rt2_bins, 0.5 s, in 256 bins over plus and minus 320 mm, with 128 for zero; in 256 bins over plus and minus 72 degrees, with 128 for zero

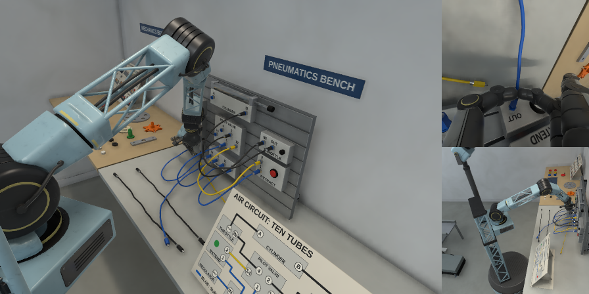R 915 23 71, 41 23 -88, 40 83 40, 0, tips 0 -8 158, 30 103 174, 0 13 160, -30 95 176. Base. Camera -202 -470 769, 84 25 -49, 31 -95 5

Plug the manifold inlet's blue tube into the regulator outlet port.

0 129 127 128 128 128 128 255 128 128 128 128 128 128 128 128 128 128 128 128 128 128 128
